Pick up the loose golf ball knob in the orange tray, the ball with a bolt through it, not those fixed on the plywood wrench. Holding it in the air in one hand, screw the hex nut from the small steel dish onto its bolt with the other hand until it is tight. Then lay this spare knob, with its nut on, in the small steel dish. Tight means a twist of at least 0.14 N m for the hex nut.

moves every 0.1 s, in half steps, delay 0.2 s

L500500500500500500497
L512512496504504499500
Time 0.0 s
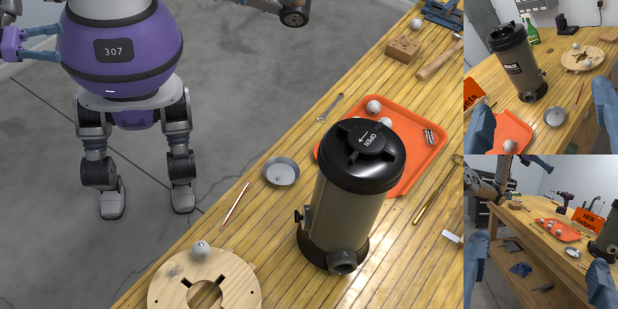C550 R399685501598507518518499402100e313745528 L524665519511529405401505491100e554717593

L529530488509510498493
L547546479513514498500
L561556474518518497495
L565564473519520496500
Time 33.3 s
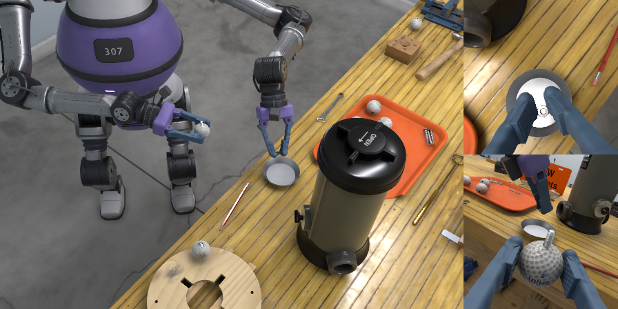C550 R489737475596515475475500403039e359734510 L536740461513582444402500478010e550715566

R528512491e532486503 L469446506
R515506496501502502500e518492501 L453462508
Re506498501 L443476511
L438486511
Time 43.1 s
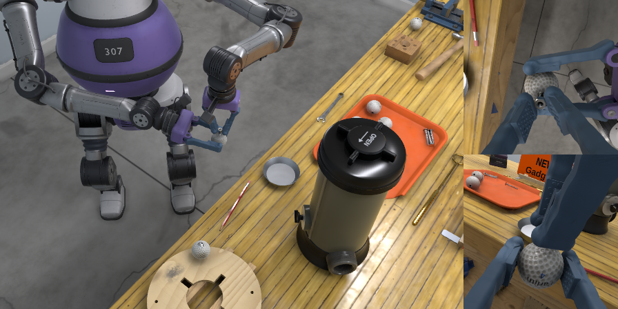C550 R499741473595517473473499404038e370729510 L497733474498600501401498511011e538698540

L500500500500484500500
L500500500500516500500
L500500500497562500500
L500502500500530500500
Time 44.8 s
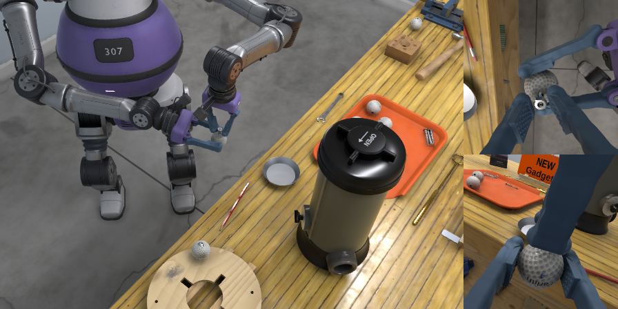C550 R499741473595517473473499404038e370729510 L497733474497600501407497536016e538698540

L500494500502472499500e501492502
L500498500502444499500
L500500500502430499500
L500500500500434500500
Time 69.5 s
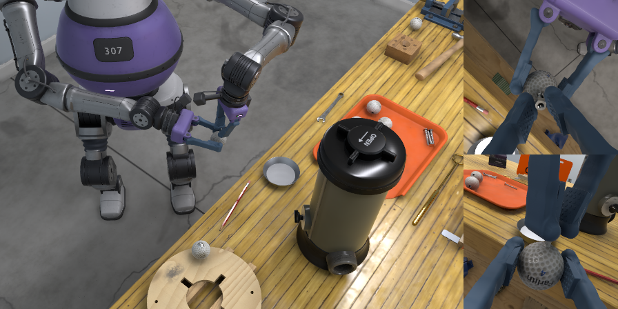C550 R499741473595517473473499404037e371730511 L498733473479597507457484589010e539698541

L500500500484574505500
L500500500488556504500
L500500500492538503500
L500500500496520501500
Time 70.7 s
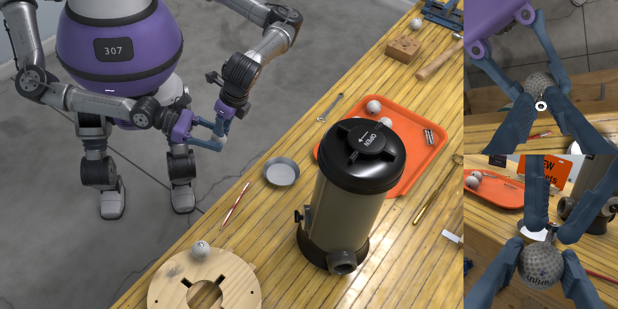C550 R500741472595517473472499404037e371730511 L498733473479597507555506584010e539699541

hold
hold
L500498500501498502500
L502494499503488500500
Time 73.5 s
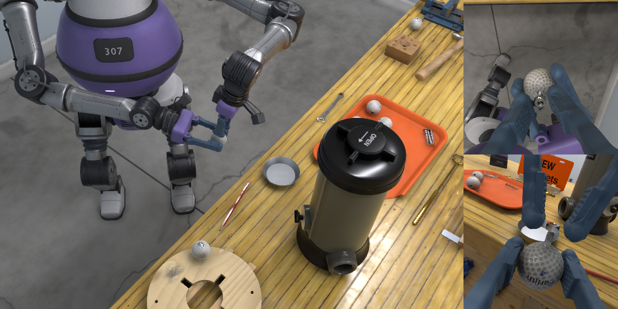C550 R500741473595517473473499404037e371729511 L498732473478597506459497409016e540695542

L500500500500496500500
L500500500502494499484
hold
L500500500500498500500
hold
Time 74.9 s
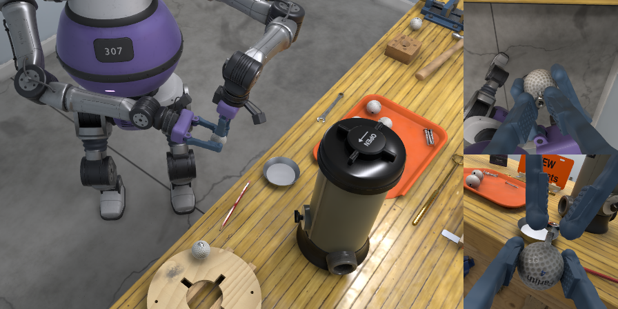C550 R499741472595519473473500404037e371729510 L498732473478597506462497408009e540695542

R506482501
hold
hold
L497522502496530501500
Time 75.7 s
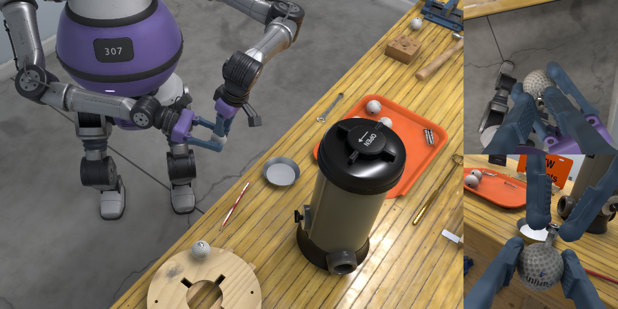C550 R500740472594519473472499404037e371729511 L498732472478597505442491419009e540695542

hold
R501488502 L498516504
R500490500 L498514504
R499494498 L498510504
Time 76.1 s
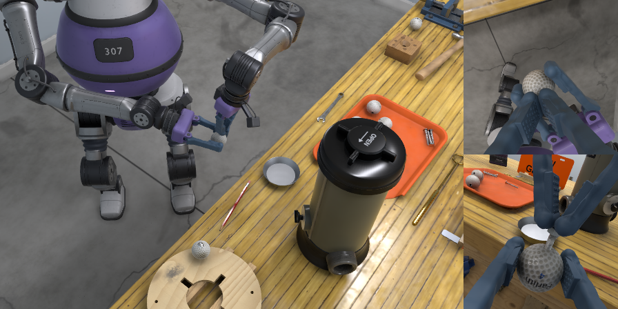C550 R500741473595519473473499404036e371729511 L498732472478597506439491421000e540695542

R499496498 L498508504502502499514
R499498498
hold
hold
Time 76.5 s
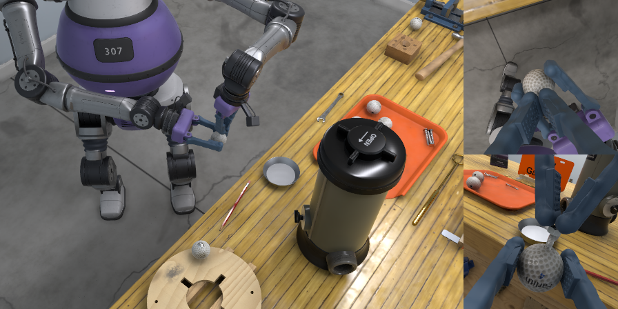C550 R500740473595517474473499404036e371729511 L498731473479597506439491422001e540695541

L501500502
L503488500
L504478499
L505476496
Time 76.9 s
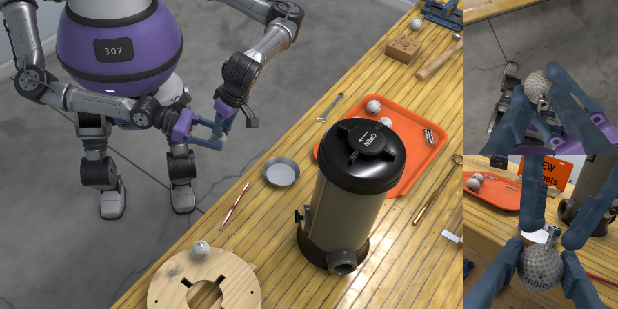C550 R500740473595517474473499404036e371729510 L498732473479597507438492422020e540695542

L503480498
L502490499
hold
L500500500
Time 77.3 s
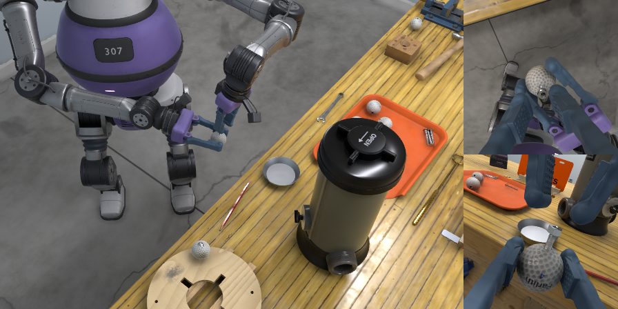C550 R500740473595517473473499404036e371729511 L499727473479597507438492422020e539694541

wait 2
R493498500509502496500 L501492502493504500503
R486494498520504493500 L501482504486508498508
R479492496527506492500 L502474509482512496500
R476492495531508491500 L502470509479516496508
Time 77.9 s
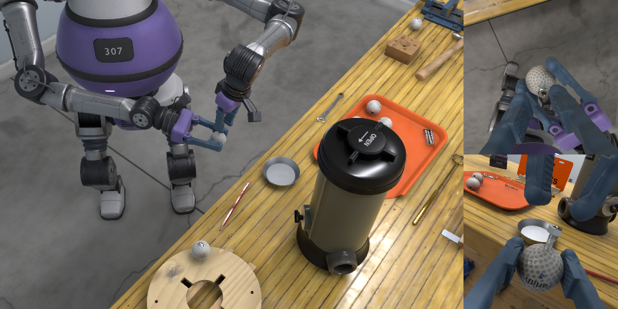C550 R499740472595517473473502404036e370730511 L499727473479598505437490423020e540693542

R476494495532510489500 L503468508478518497500
R476492495532508489500 L503466508476518498505
R476490495534508489500e486524511 L502468509475516496500
R476492495534508489500e488524514 L499470508476516495503
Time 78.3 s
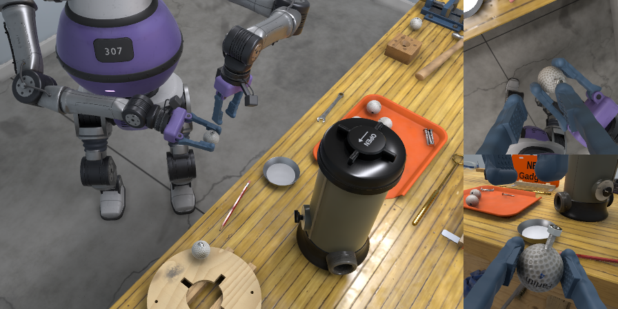C550 R494739472594517472468526409036e367736514 L500720474481598492429481432032e544692547

R476492495533510490500e492526519 L493476508476518495500
R476492495534510489500e492526519 L485482506475518496500
R476492495533508487500e493526520 L478492507476518498500
R476492495532508489500e496524521 L474498505478518497504
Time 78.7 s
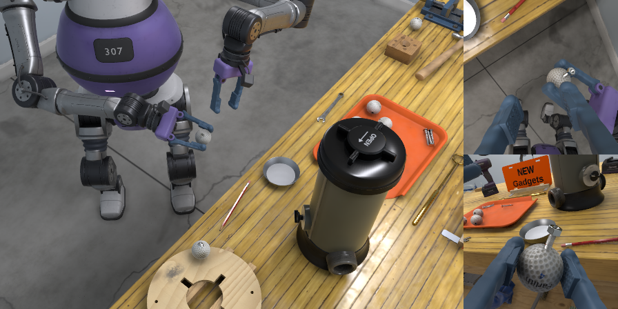C550 R489737470594517470466551421036e364742517 L499714476483595476420472447040e548691553

R476490495533508490500e497522520 L469502506476518495500
R476492495534510489500e497522520 L466502505475518496500
R476492495534510489500e499520518 L466504505475518496500
R476492495533508490500e500518520 L468504507476518495503
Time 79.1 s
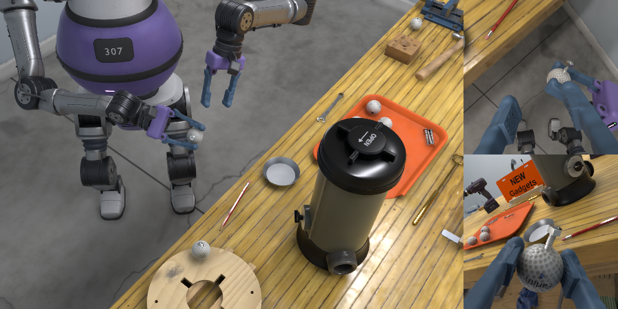C550 R483735469593517468466571439036e363747521 L494713478481590461413466464044e550692557

R476492495534508489500e502516519 L468502507478516497500
R476490495533508487500 L468502504476516498500
R476490495532508489500 L468504504475518496500
R476492495533510490500 L466504505475518496504
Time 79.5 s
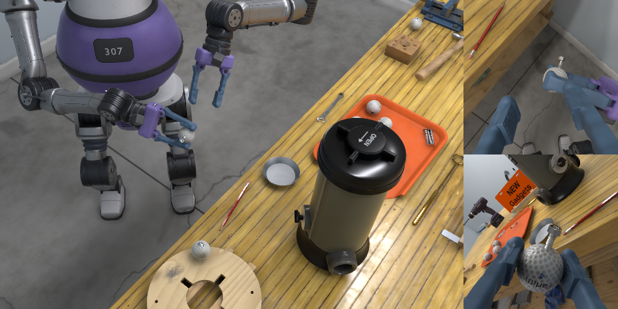C550 R478733468592518466469587462036e362751525 L486714479478583448408464482047e552694561

R476492495534510489500 L468502507475518496500
R476492495534508489500 L468502507476518495500
R476492495533508490500 L466502505478518497500
R475492494533508490500 L466502505476518498504e506506515
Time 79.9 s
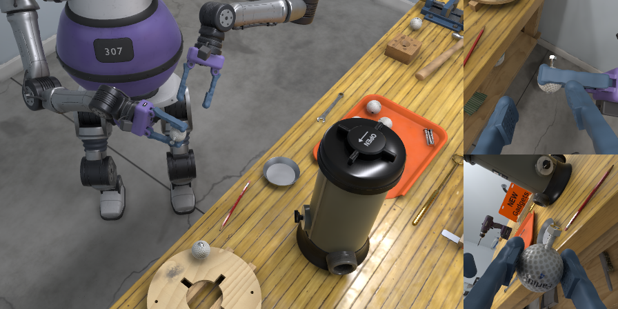C550 R473731467592519465476596488036e363754530 L479714480472572436406466502051e553696565

R476490495534510489500e489502498 L468502507475518496500e505504514
R476492495534510489500e484498495 L465502507476518495500
R475492494532508489500 L462508499476516495500
R475494494533508490500 L463514491478516497500
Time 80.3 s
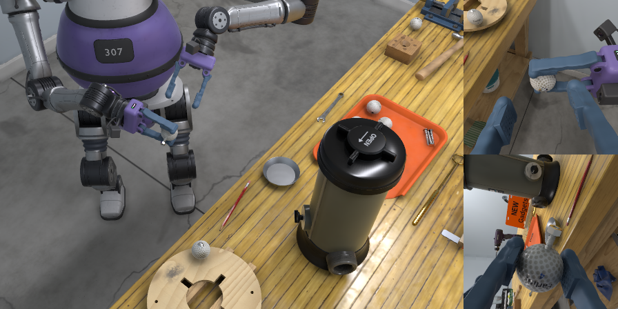C550 R467729466591521464484598515036e363756531 L472715481465560428407471521055e554698567

R479492496531508491500 L465520477487510500500
R482492496527506492500 L472526463496504501500
R485496496520506493500 L478524464
R489498498514504495500 L485518474
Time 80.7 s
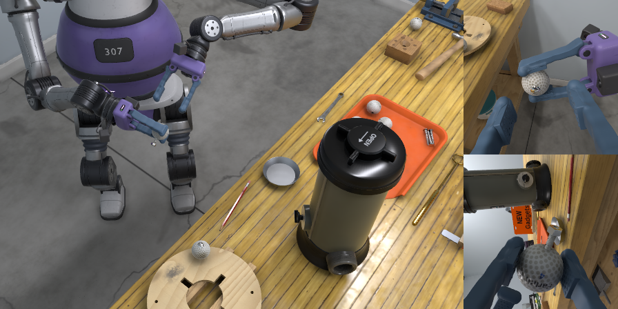C550 R462728465590523463493592539036e363757533 L464718479459551424409477534055e552702564

R496498501508502497500 L493508488
hold
hold
hold
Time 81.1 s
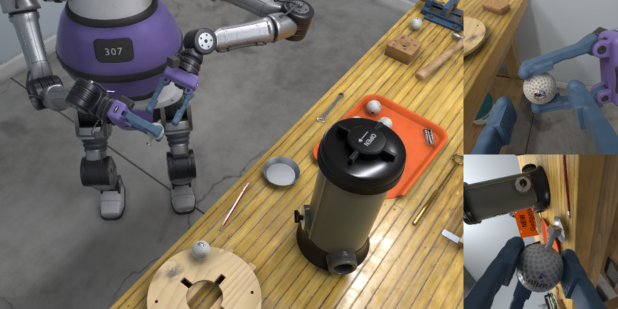C550 R459727464590523463498587550036e364758534 L460721473458550424409477535055e549705559

L492510486
L483520470499500498497
R499500498 L481524464
L484522469500500500500e484508475
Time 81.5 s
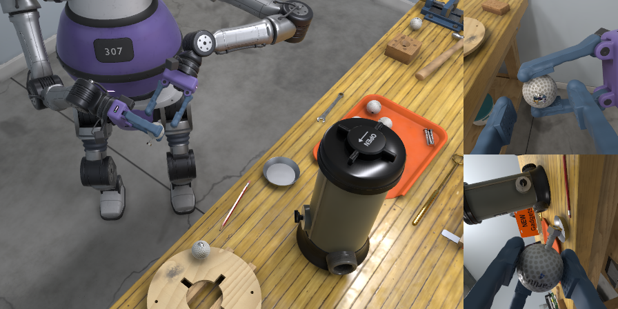C550 R460727465590523463498587550036e364758534 L459723471458550424409477535055e549706557

L489516478
L492510486
L495506494
hold
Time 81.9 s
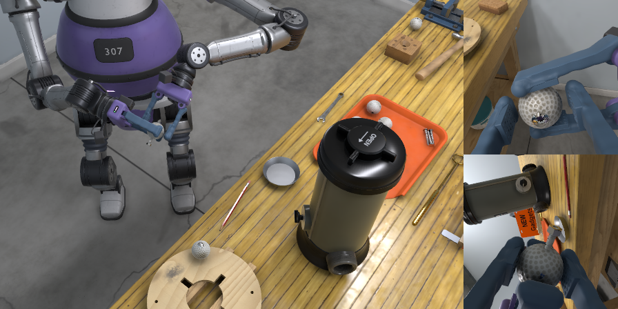C550 R459727464590523463498587550036e364757534 L456727465458550424409478535052e545708552

L500500500
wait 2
L500500500500500500460
L500500500500500500460
L500500500500500500460
L500498500500500500461
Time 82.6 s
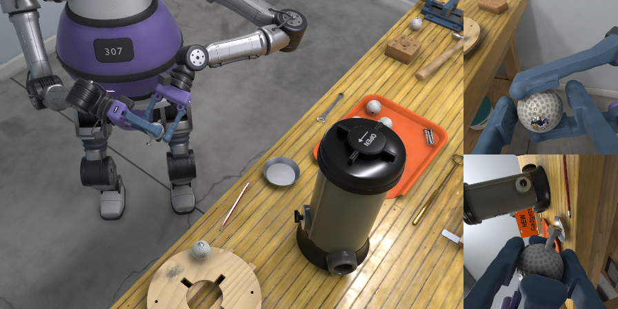C550 R459727464590523463498587550036e364757534 L456728464458550424409478535052e544709551

hold
hold
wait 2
R500500500500500500516
hold
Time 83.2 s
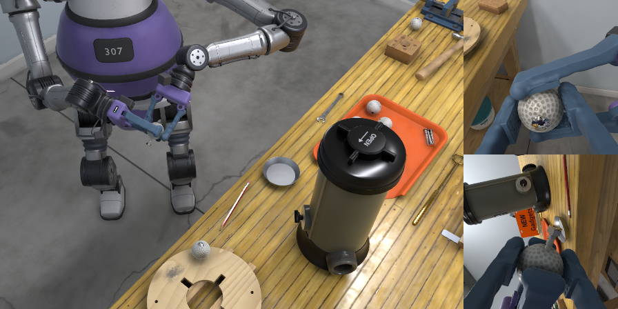C550 R459727464590523463498587550036e364757534 L456728464459550424409478535038e544709551

hold
hold
R494508489504500499500
R484520472508500497500
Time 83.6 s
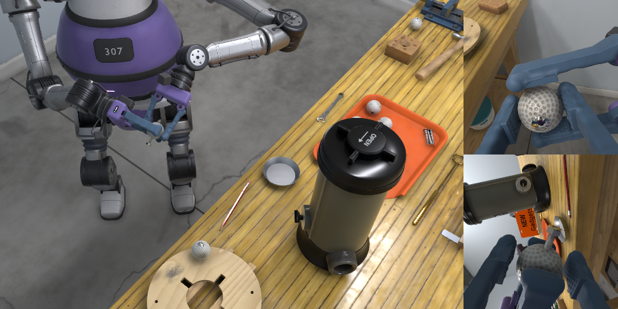C550 R459727464590523463498587550052e364757534 L456727464459550424409478535038e544709551

R476522465508500494500
R475514476506500495500
R480506490 L498500501
hold
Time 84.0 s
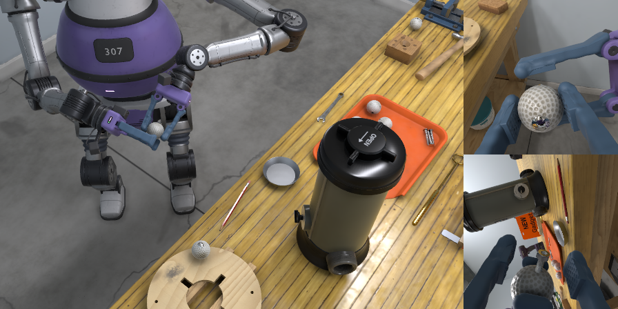C550 R456730459591522465500584554052e362757533 L456728464459550424409478535038e544709551

hold
hold
R500500500500500500468
L500500500
hold
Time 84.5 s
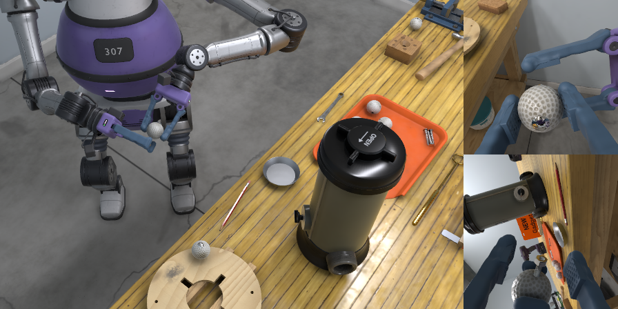C550 R454731458591522465501584554052e360757533 L455728464459550424409478535038e544709551

hold
hold
hold
hold
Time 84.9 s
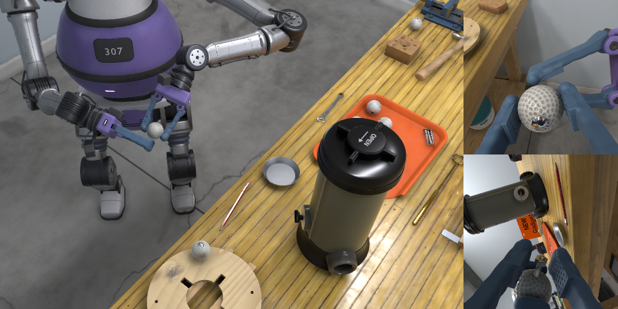C550 R454731458591522465501584554020e360757533 L455728464459550424409478535038e544709551

hold
R498500501 L500500500517480532500
R496498501 L500500500534460562500
R496498501 L500500500540452573500
L500500500540450573500e490534503
L500500500540452573500
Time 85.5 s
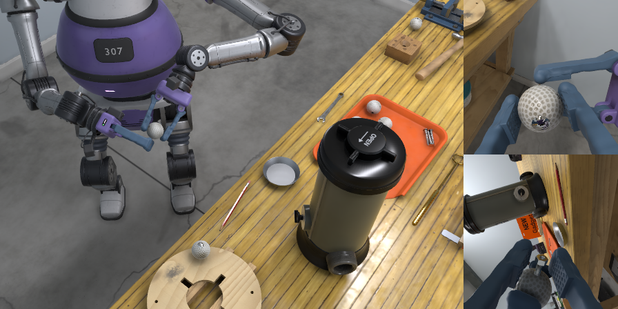C550 R453731458591522465501584554020e360758533 L455728464458550424416447511038e543713551

L500498500540452573500
L502500499540452573500
L500500500540452573500e482538503
L500500500540452573500
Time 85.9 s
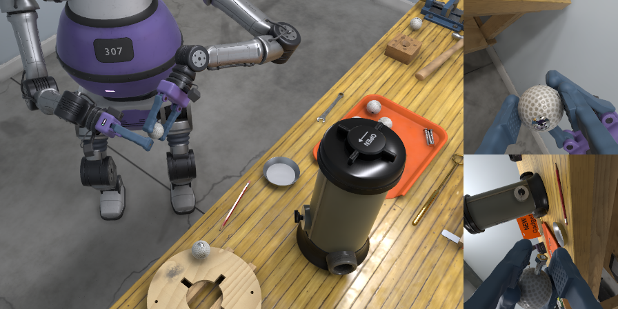C550 R453731458591522465501584554020e360758533 L456727464458550424461415465038e540721552

L500498500538454567500
L500500500524470542500
hold
hold
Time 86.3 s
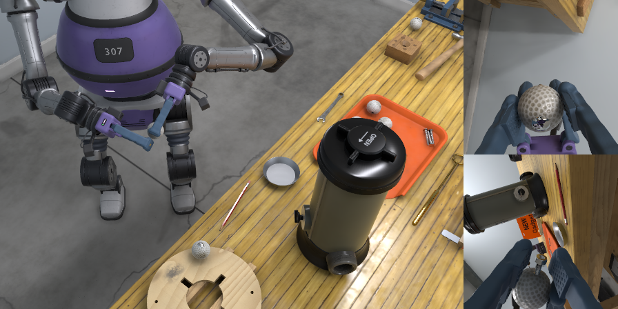C550 R453731458591522465501584554020e360758533 L456727464459550424521424438038e536730553

hold
L500500500496504495500
R503500500 L500500500494506492500
L500500500495504494500
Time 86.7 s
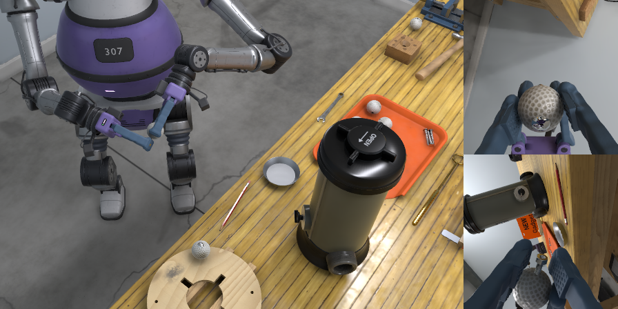C550 R453731458591522465501584554020e360758533 L455728464459550424523425438038e535731553

hold
hold
R500500500500500500480
hold
hold
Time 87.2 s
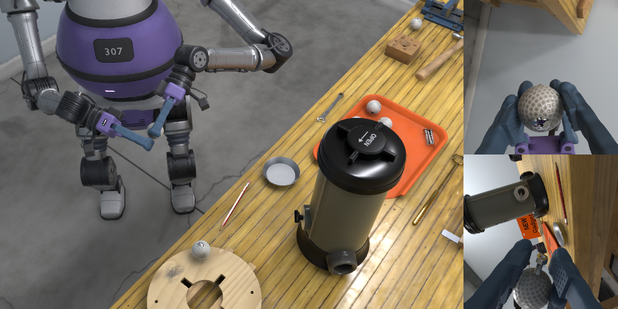C550 R453731458591522465501584554020e360757533 L455728464459550424519423440038e535731553

hold
hold
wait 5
L500500500495508486500
L500500500489516476500
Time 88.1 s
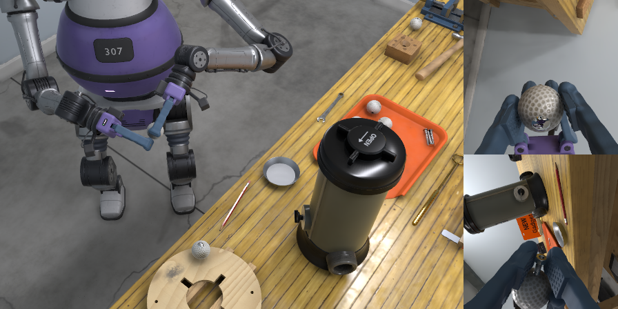C550 R453731458591522465501584555010e360757533 L455728464459549423519423440038e535731553

L500500500487518472500e513476498
R500500500 L501500502484520472500
R500500500501498502500 L501500502483520470500
L500500500486518471500
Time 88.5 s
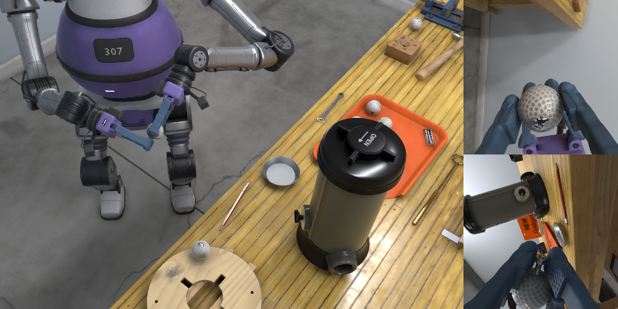C550 R453731458591522464501584554010e360758533 L455728464459550424503417444038e537728553

L500500500491510482500
hold
hold
hold
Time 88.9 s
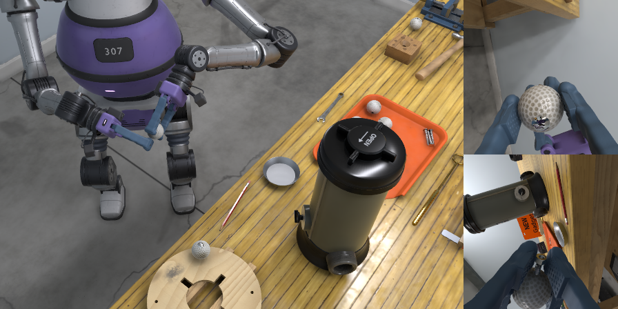C550 R453731458591522465501584555010e360757533 L455728464459550424481413453038e538725552

L500500500491512482500
L500500500479524463500
L501500502477528457500
L501500502477528457500
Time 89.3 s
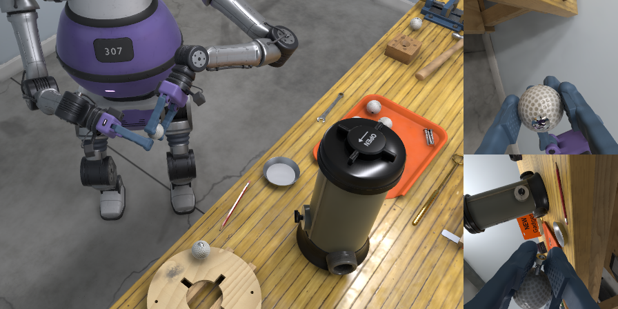C550 R453731458591522465501584554010e360757533 L455728464459550424471413459038e539724552

L500500500477528457500e512470496
L500500500479526458500
L501500502486516475500
L501500502496506491500
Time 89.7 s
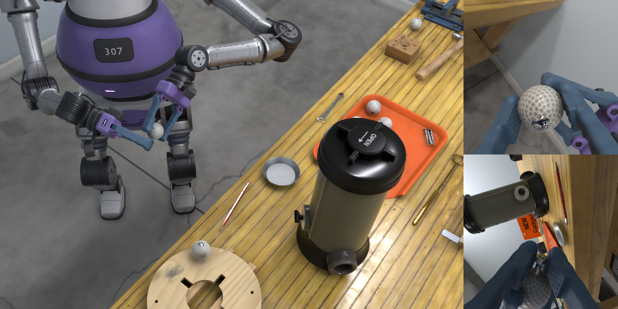C550 R453731458591522465501584554010e360758533 L455728464459550424438423483038e541719552

hold
hold
L498500501479522463500
L500500500460546427500
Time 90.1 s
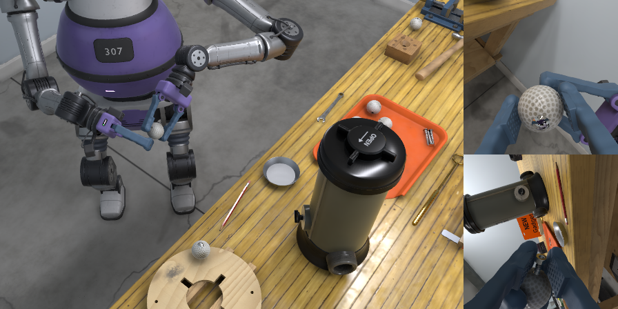C550 R454731458591522465501584554010e360758533 L456728464459550424432427489038e542717552

L501500502455554417500
L501500502456554415500e512452496
L501500502455554414500
L500500500453556415500
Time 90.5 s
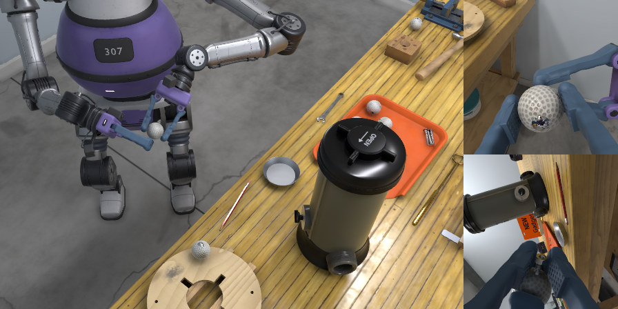C550 R454731458591522465501584554010e360758533 L455728464459549423409471530038e543712551

L500500500453556415500
L501500502453554415500e505456496
L501498502453554415500
L500498500458550421500
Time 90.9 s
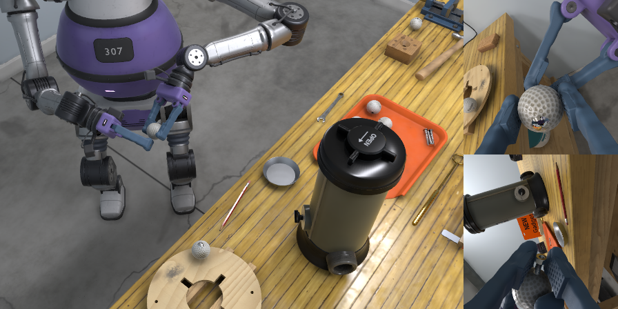C550 R453731458591522465501584554010e360758533 L455728464459549423433541562038e545703550

L500500500474532449500
hold
hold
L500500500499500498500
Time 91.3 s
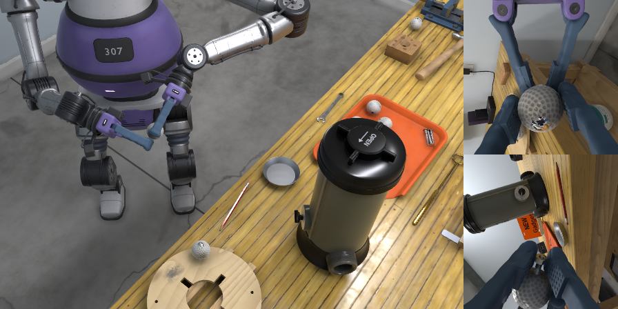C550 R453731458591522465501584554010e360758533 L455728464459549423480577561038e545695550

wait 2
L501500502486516475500
L501500502474532452500
L500498500469536443500e499466496
L500498500469536443500
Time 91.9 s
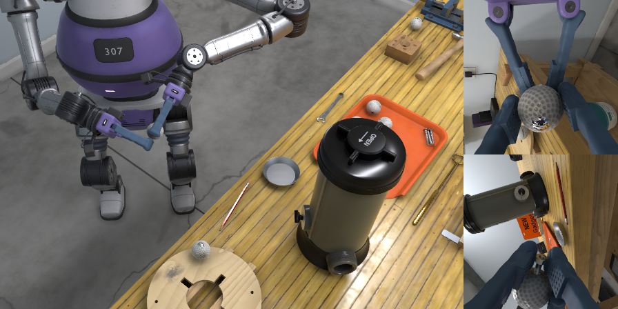C550 R454731458591522465501584554010e360757533 L455728464459549423488581558038e545694549

L500500500469536443500
L501500502469536443500
L501500502469538443500e496464498
L500498500469538443500
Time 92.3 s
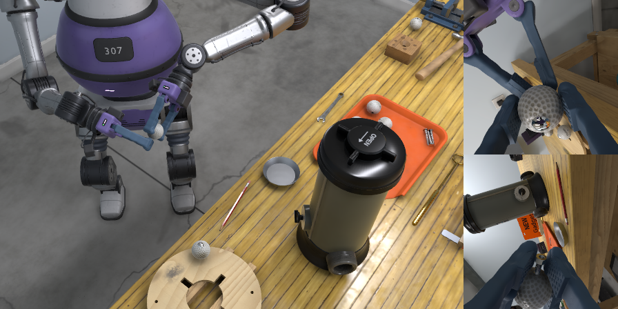C550 R453731458591522465501584554010e360757533 L455728464459549423538586535038e545688549

L500498500469536443500
L501498502468536444500e490458497
L501500502468538444500e490468497
L501500502472534446500e497490500
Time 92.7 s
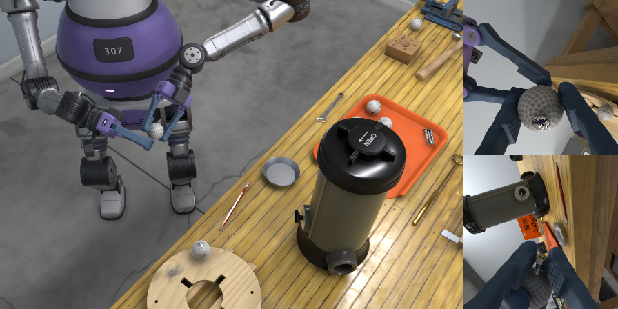C550 R453731458591522465501584554010e360757533 L455728464458549424576565501038e544681548

L501500502482520466500
L501500502493508488500
hold
hold
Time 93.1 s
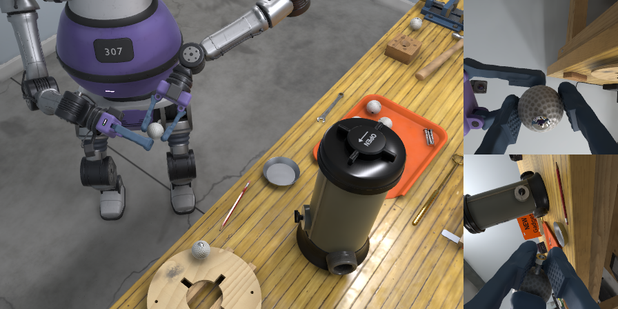C550 R454731458591522465501584554010e360758533 L455728464458549424590533472038e543677548

L500500500493508488500
L500500500486516475500e500498500
L500500500481524464500e500502500
L501500502476528455500e500502500
